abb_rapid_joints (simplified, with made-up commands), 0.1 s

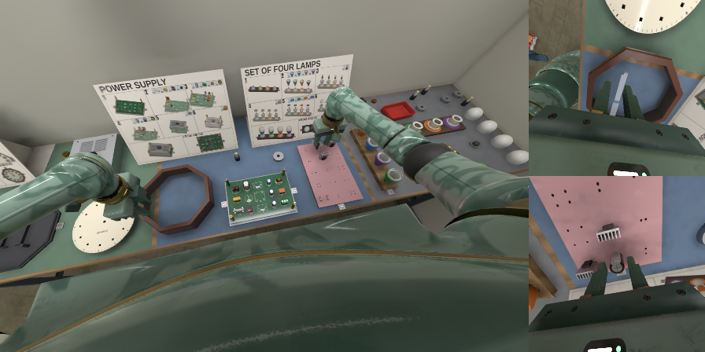R joints 41 36 -43 70 81 -102 -130, 498 -337 40, 0 1 -100, 0 100 1, 36. L joints 40 66 -63 123 90 -98 -6, 328 305 111, -1 1 -100, 100 1 -1, 23. Torso joints 423. Base. Camera 101 -13 628, 44 -9 -89, -21 -98 0
T_ROB_R: MoveAbsJ [41.1,35.9,-42.7,70.2,81.1,-101.6,-129.6], v10, fine, tool0;
T_ROB_R: g_MoveTo 35.8;
T_ROB_L: MoveAbsJ [39.5,65.9,-63.0,122.5,90.5,-98.4,-5.6], v10, fine, tool0;
T_ROB_L: g_MoveTo 22.9;
Set_torso [423.1];
Set_base [0.0,0.0,0.0];

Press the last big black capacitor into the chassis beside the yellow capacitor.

T_ROB_R: MoveAbsJ [40.7,34.6,-42.9,67.4,79.1,-98.9,-131.9], v150, fine, tool0;
T_ROB_R: g_MoveTo 12.8;
